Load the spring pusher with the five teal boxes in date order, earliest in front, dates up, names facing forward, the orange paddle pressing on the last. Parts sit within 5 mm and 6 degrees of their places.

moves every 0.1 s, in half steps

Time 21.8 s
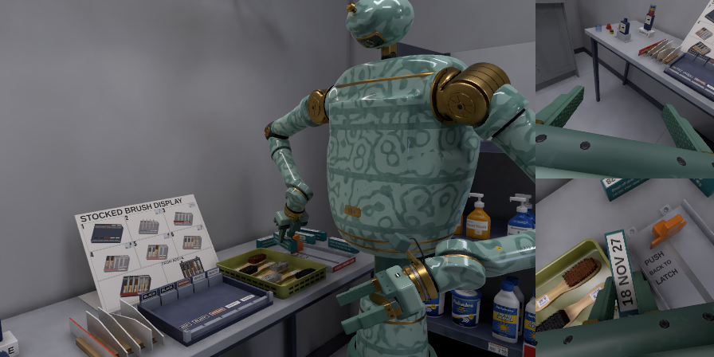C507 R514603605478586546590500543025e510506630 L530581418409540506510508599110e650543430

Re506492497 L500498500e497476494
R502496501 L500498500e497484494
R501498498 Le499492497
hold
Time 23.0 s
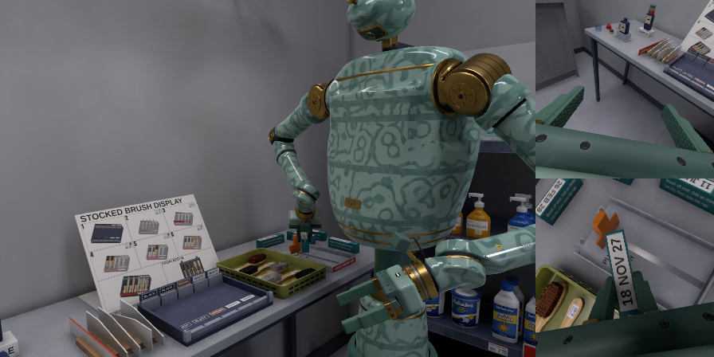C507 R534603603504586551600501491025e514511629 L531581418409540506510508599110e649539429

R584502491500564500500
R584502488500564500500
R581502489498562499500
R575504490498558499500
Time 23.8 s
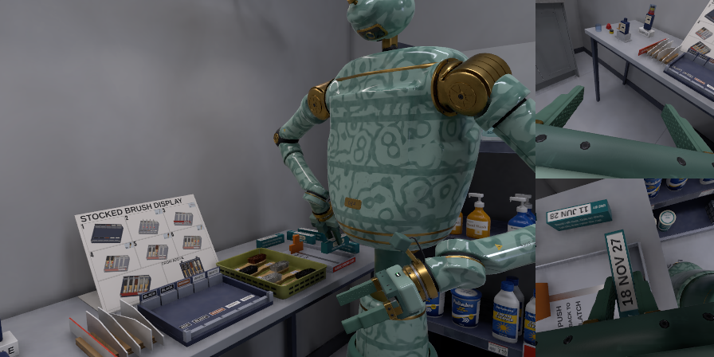C507 R560605599536586537571500430025e519512631 L531581418409540506510508599110e649539429

R500500500500500500500
hold
R500502500
R504514497
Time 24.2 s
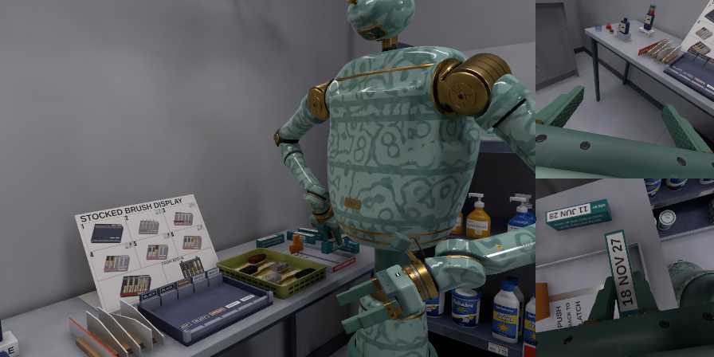C507 R560606599536586537571500430025e519512631 L531581418409540506510508599110e649539429

R505530496
R504536497
R501534498
R501530498
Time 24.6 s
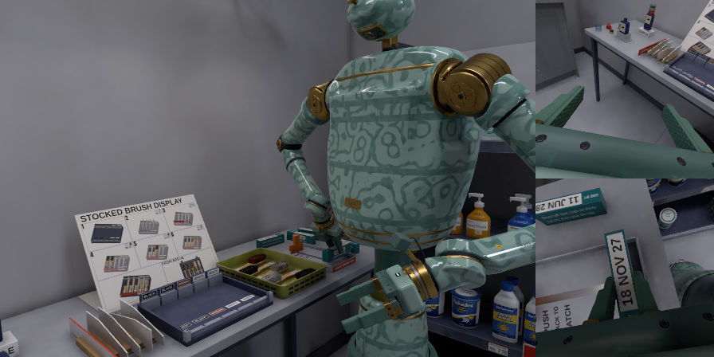C507 R561613599536585537571500430025e521517629 L531581418409540506510508599110e649539429

R501528498
R498522499
R498518499
hold
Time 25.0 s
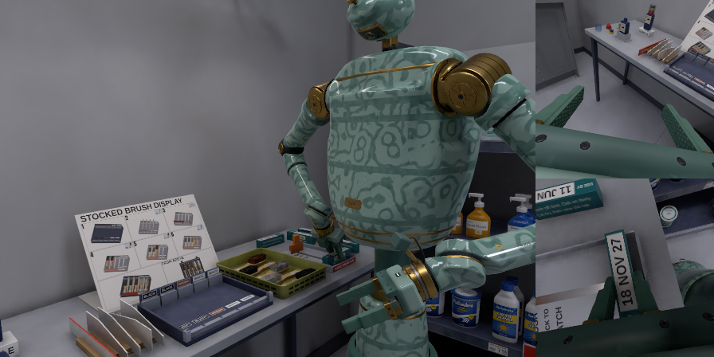C507 R560618598536586537571500430025e523521628 L531581418409540506510508599110e649539429

R500502500
R500500500500498500500
hold
hold
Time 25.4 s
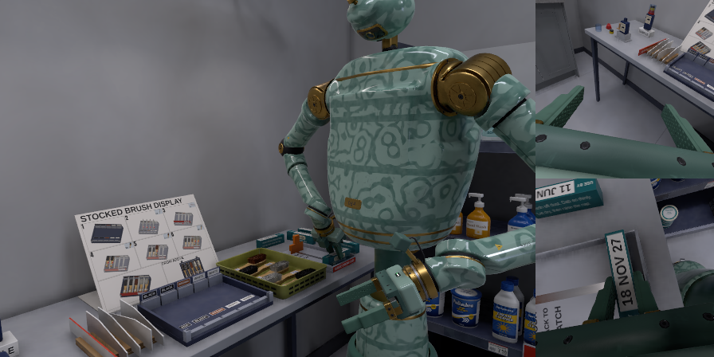C507 R560618598536586537572500430025e523521627 L531581418409540506510508599110e649539429

R500500500500500500510
hold
hold
hold
R502496501
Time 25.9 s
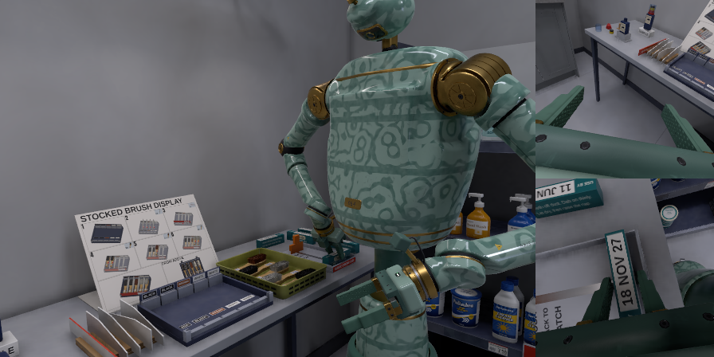C507 R560618598536586537572500430035e523521627 L531581418409540506510508599110e649539429

R502472501
R500444500
R499432502500498500500
R495432509500492500500
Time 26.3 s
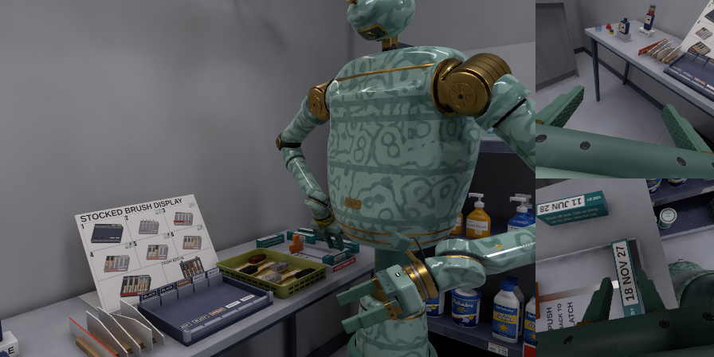C507 R560608598535586537572500431035e520514630 L531581418409540506510508599110e649539429

R483446523500474500500
R472466540500458500500
R462484550500446500500
R458494553500440500500
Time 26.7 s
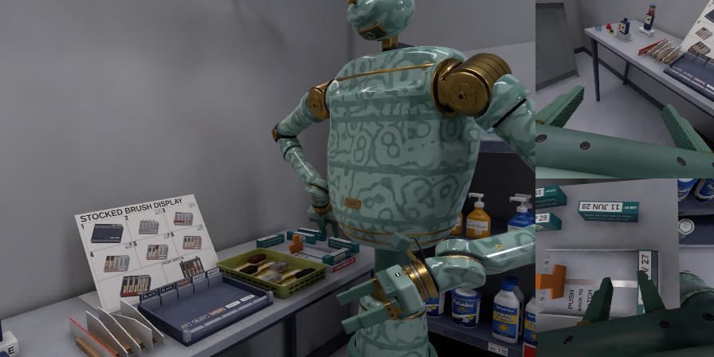C507 R555600606523586545589500454035e517507632 L531581418409540506510508599110e649539429

R457498554500438500500
R457498554500436500500
R457498552497436501500
R457498550497438501500
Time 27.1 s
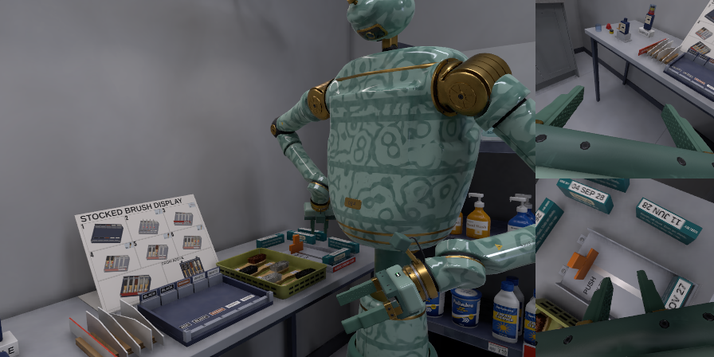C507 R545600618500587550600500500035e516501633 L531581418409540506510508599110e649539429

R457500550500438500500
R458500548500438500500
R458498548498438499500
R458498548498438499500
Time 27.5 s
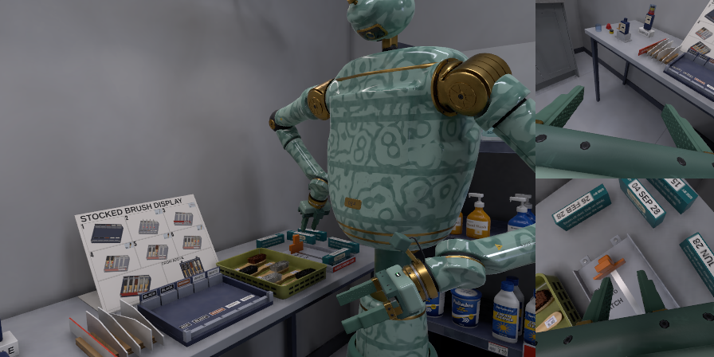C507 R536600629478587543589500546035e514495634 L531581418409540506510508599110e649539429

R459498546498438499500
R460500545498438499500
R460502545498438499500
R460502545499438497500
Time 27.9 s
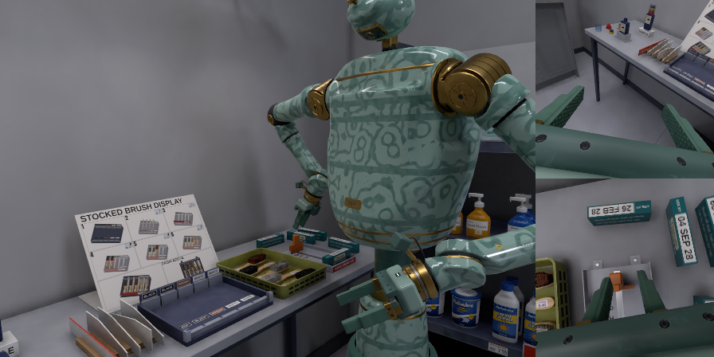C507 R527600639461588528558500581035e513490634 L531581418409540506510508599110e649539429

R463502544499438497500
R463502544499438497500
R463502544499438497500
R465504545499438497500
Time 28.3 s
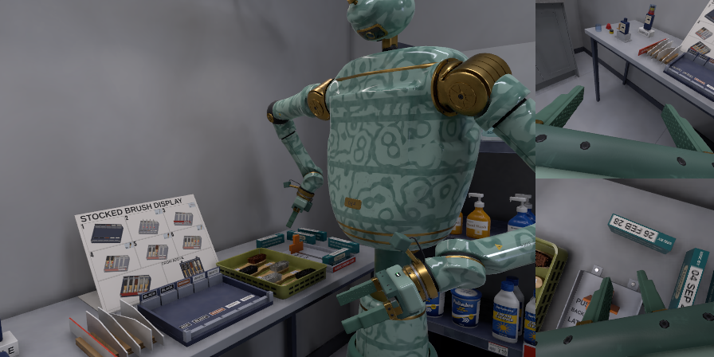C507 R519601649454589507514499599035e513488634 L531581418409540506510508599110e649539429

R467506544499438497500
R468506542499438497500
R467504544499438497500
R468508542501440498500
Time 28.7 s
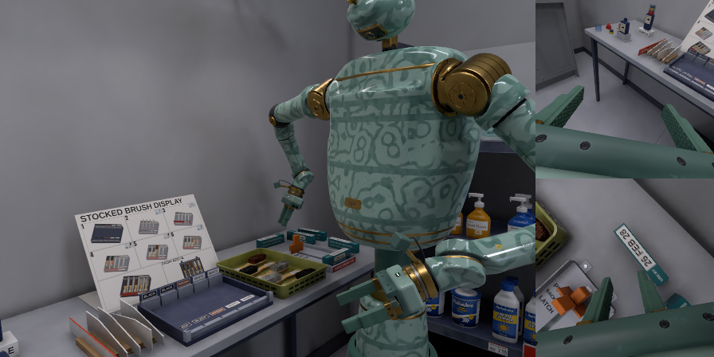C507 R512602659458589485467500595035e515491635 L531581418409540506510508599110e649539429

R468516539501444498500
R468526530501450498500
R474538518503466499500
R480546503502482501500
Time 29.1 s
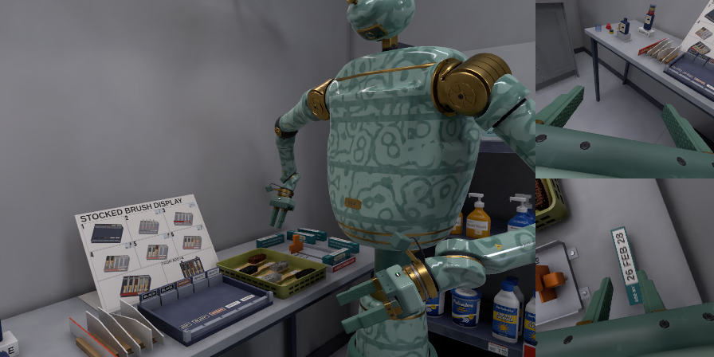C507 R505608665466590472436500577035e520503635 L531581418409540506510508599110e649539429

R488530498
hold
R500500500
hold
